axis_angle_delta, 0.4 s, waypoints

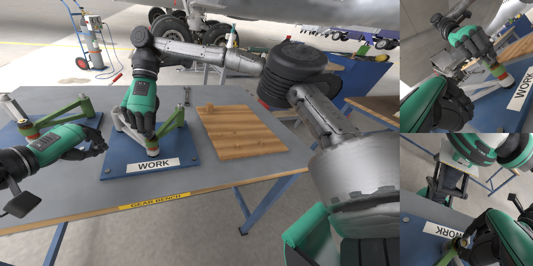R 502 -119 95, 0 -1 -100, -85 52 -1, 5, tips 15 32 125, 16 62 125, 7 43 73, -10 41 65, -21 39 58. L 532 10 55, 36 -47 -80, -48 65 -60, 0, tips 15 -41 123, 21 -51 125, 4 -50 125, -12 -51 122, -27 -53 110. Base. Head -31 30. Camera 169 -47 373, 63 -45 -64, -51 -86 11

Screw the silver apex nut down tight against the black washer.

right position: -0.1 0.0 0.0; rotation: 0.00 0.00 -1.00 53.8; gripper: 0.0; thumb: 0.3 1.7 -0.5; index: 0.3 -1.5 -0.5; middle: 0.0 0.0 -0.4; ring: 0.0 0.0 -0.4; little: 0.1 0.1 -0.4
left position: 0.0 -0.1 0.0; thumb: 0.1 -0.3 -0.1; index: 0.0 0.2 -0.1; middle: 0.0 0.1 0.0; ring: 0.0 0.0 0.0; little: 0.0 0.0 0.0
base: 0.0 -0.1 0.0
